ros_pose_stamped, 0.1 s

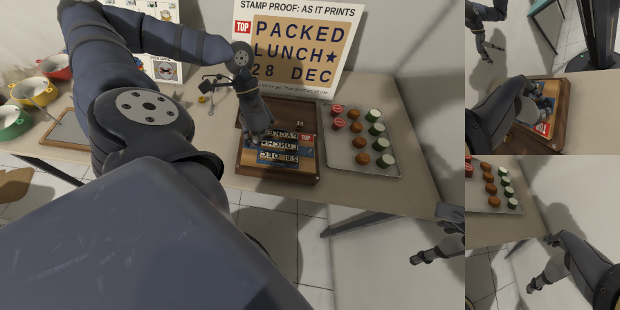R 458 -146 111, 0 0 -100, 100 0 0, 96, tips 15 -12 123, 21 106 124, 4 106 125, -13 107 122, -28 104 102. L 312 294 78, 1 0 -100, 10 99 0, 8, tips 17 -30 124, 15 -63 125, 7 -43 66, -10 -40 59, -21 -40 53. Base. Head 56 60. Camera 87 56 548, 28 41 -87, 83 -56 0
right_pose: {position: {x: 0.4577, y: -0.1463, z: 0.1106}, orientation: {x: -0.707, y: -0.707, z: 0.000, w: 0.000}}
right_gripper: {position: 0.0960}
right_thumb: {thumb_x: 0.0149, thumb_y: -0.0120, thumb_z: 0.1231}
right_index: {index_x: 0.0211, index_y: 0.1057, index_z: 0.1242}
right_middle: {middle_x: 0.0039, middle_y: 0.1063, middle_z: 0.1253}
right_ring: {ring_x: -0.0125, ring_y: 0.1067, ring_z: 0.1216}
right_little: {little_x: -0.0281, little_y: 0.1044, little_z: 0.1022}
left_pose: {position: {x: 0.3120, y: 0.2939, z: 0.0780}, orientation: {x: 0.051, y: 0.999, z: 0.002, w: 0.004}}
left_gripper: {position: 0.0079}
left_thumb: {thumb_x: 0.0167, thumb_y: -0.0303, thumb_z: 0.1241}
left_index: {index_x: 0.0152, index_y: -0.0629, index_z: 0.1248}
left_middle: {middle_x: 0.0068, middle_y: -0.0434, middle_z: 0.0663}
left_ring: {ring_x: -0.0096, ring_y: -0.0401, ring_z: 0.0588}
left_little: {little_x: -0.0213, little_y: -0.0402, little_z: 0.0532}
base: {forward: 0.0000, left: 0.0000, turn_left: 0.000}
head: {pan: 0.977, tilt: 1.047}

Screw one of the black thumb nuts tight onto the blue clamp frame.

right_pose: {position: {x: 0.4582, y: -0.1465, z: 0.1102}, orientation: {x: -0.707, y: -0.707, z: 0.000, w: 0.000}}
left_pose: {position: {x: 0.3115, y: 0.2931, z: 0.0779}, orientation: {x: 0.220, y: 0.976, z: 0.001, w: 0.004}}
left_gripper: {position: 0.0000}
left_thumb: {thumb_x: 0.0194, thumb_y: -0.0658, thumb_z: 0.1069}
left_index: {index_x: 0.0222, index_y: -0.0289, index_z: 0.1078}
left_middle: {middle_x: 0.0069, middle_y: -0.0434, middle_z: 0.0633}
left_ring: {ring_x: -0.0096, ring_y: -0.0409, ring_z: 0.0574}
left_little: {little_x: -0.0213, little_y: -0.0412, little_z: 0.0512}
head: {pan: 0.976, tilt: 1.047}
